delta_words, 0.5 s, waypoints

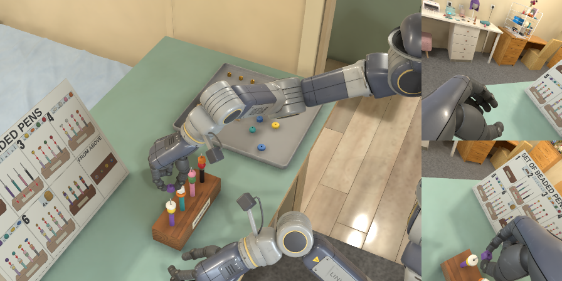R -90 924 809, 0 100 0, -99 0 -13, 5, tips 16 31 125, 16 59 126, 6 44 68, -10 41 60, -22 40 55. L -59 952 628, -68 57 46, 56 0 83, 25, tips 15 -27 124, 21 -66 125, 4 -67 125, -12 -67 122, -27 -69 109. Base. Camera 1111, 0 70 72, 100 0 0

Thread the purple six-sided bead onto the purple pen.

R left 1 down 12 near 2 tipaway 2 close 5t500506498i501495499m500500500r500499500l500500501 L right 0 tipaway 0 open 1t500500500i500499500m500500500r500500500l500500500 B500500500
